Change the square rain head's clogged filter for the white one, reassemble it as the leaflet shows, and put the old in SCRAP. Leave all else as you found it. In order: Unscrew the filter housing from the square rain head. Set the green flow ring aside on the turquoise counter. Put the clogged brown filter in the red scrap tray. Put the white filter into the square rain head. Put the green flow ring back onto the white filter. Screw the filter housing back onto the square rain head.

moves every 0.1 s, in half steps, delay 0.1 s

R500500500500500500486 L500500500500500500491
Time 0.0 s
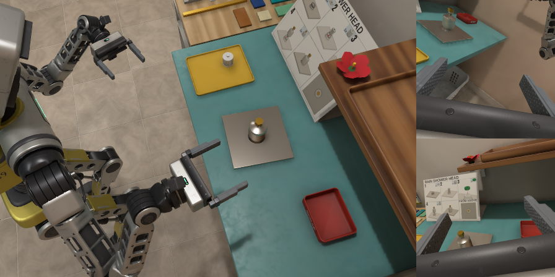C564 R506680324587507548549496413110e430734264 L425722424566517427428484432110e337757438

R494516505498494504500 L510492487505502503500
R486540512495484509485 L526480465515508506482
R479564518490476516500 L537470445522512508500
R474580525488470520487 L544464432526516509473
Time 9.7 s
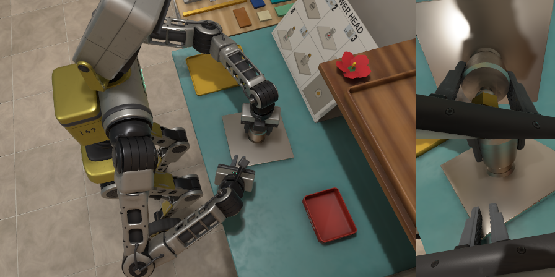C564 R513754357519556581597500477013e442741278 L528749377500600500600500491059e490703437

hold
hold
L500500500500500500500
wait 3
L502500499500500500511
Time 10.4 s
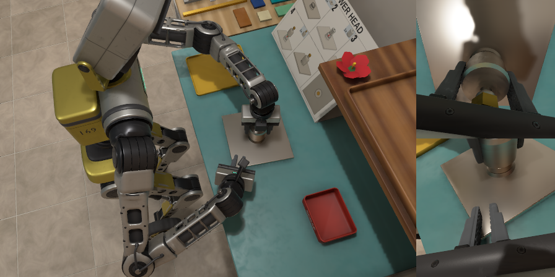C564 R514754357519556581597500477013e442741278 L528749377500600500600500497059e490703437

hold
hold
hold
L500502500500518500500
L500502500500564500500
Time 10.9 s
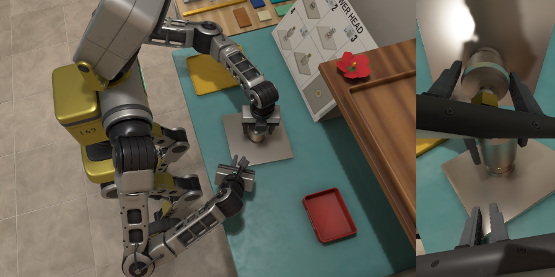C564 R514754357519556581597500477013e442741278 L528749377500600500600500497070e490703437

L500502500500604500500
L500500500500618500500
L500500500500620500500
L500500500498620501500
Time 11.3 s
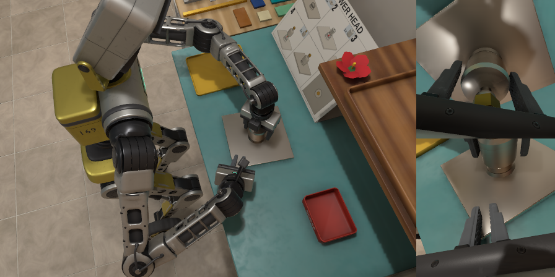C564 R514754357519556581597500477013e442741278 L528749377500600500578500437070e490701438

L500500500500620500500
L500500500500620500500
L500500500500620500500
L500500500500620500500
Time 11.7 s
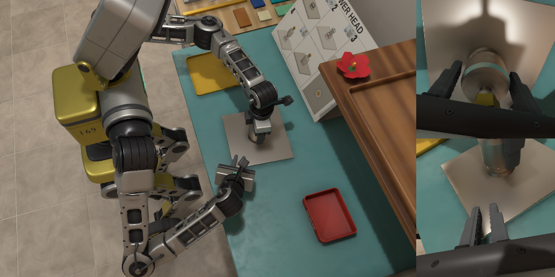C564 R514754357519556581597500477013e442741278 L528749377500600500500500400070e491699438

L502500499500620500500
L500500500500620500500
L500500500500620500500e502498499
L500500500500620500500
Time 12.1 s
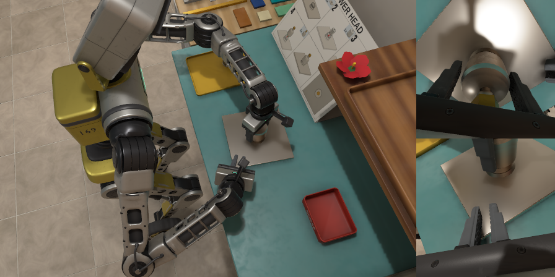C564 R514754357519556581597500477013e442741278 L528749377500600500423500437070e491697439

L502500499500620500500
L500500500500620500500
L500500500500620500500
L500500500500622500500
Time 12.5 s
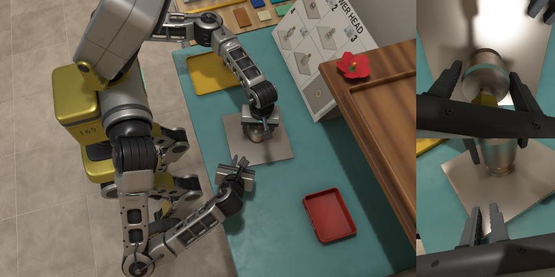C564 R514754357519556581597500477013e442741278 L528749377501600500402501520070e491696439

L500500500500620500500
L500500500501620502500
L500500500501620502500
L502500499500620500500
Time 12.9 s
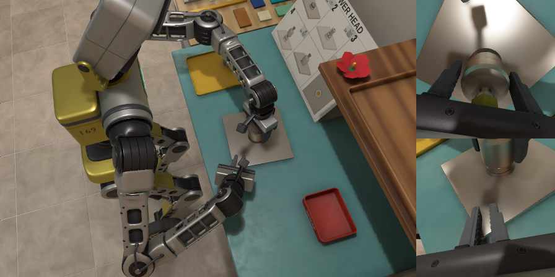C564 R514754357519556581597500477013e442741278 L528749377500600500454500589070e491695439

L502500499500602500460
L500500500500556500460
L500500500500518500460
L499500498500502500490
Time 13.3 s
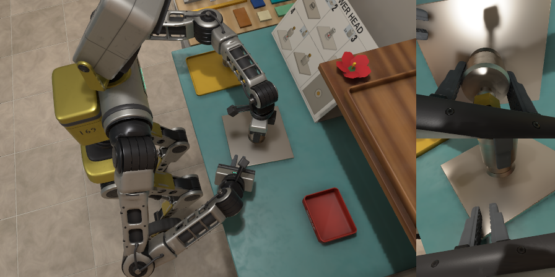C564 R514754357519556581597500477013e442741278 L528749377500600500521500598058e491694439

L499500498500480500490
L499502498500436500490e498510501
L499502498500398500500
L500502500500382500500
